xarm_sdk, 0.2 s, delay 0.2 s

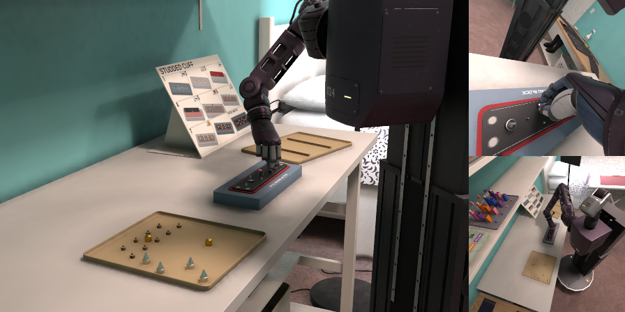R 90 -387 55, 0 0 -100, 1 100 0, 1, tips 13 32 103, 20 45 105, 5 48 105, -8 34 53, -18 33 48. Base. Camera 625 892 475, -31 -91 -27, -95 32 0
arm.set_servo_cartesian([90.3, -387.0, 55.4, -179.9, 0.1, 179.3])
arm.set_gripper_position(15)
arm.move_thumb(12.8, 32.4, 103.3)
arm.move_index(19.7, 45.1, 104.6)
arm.move_middle(4.7, 47.7, 104.5)
arm.move_ring(-8.2, 33.6, 52.6)
arm.move_little(-17.9, 33.0, 47.7)
base.move(0.0, 0.0, 0.0)

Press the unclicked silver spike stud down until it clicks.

arm.set_servo_cartesian([90.2, -387.6, 45.2, -179.9, 0.1, 179.3])
arm.set_gripper_position(0)
arm.move_thumb(13.7, 40.8, 100.5)
arm.move_index(18.5, 40.6, 103.7)
arm.move_middle(4.9, 43.0, 102.6)
arm.move_ring(-8.2, 33.6, 50.0)
arm.move_little(-17.1, 33.5, 45.0)
base.move(-0.1, 0.0, 0.0)
